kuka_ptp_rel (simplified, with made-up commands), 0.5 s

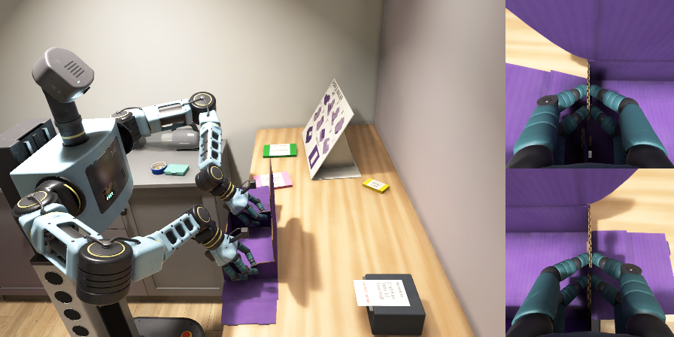R joints 94 41 -114 120 -135 66 1, 495 -117 883, 56 3 -83, 5 -100 0, 0, tips 18 -6 130, 19 7 130, -19 6 131, -19 -7 130. L joints 94 34 -115 117 -140 73 12, 510 107 889, 64 6 -77, 6 -100 -3, 0, tips 18 5 130, 19 -8 130, -19 -7 131, -19 6 131. Torso joints 683. Base. Camera 643 -847 1643, -13 85 -51, 99 9 -9

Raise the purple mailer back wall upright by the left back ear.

R: PTP_REL {A1 0.06, A2 0.01, A3 -0.04, A4 0.05, A5 0.00, A6 0.00, A7 0.04}
L: PTP_REL {A1 0.06, A2 0.08, A3 -0.06, A4 0.44, A5 -0.60, A6 0.35, A7 0.48}
